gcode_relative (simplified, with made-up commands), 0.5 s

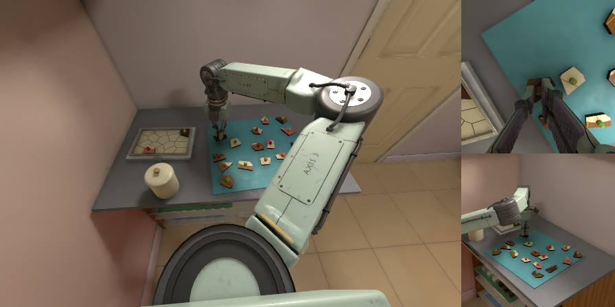R 743 6 60, 0 0 -100, -39 -92 0, 11. Base. Camera 232 -5 541, 63 -4 -77, -7 -100 0

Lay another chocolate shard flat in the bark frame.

G91 G1 X16.2 Y68.3 Z16.8 A0.1 B-0.1 C39.9 S8.4
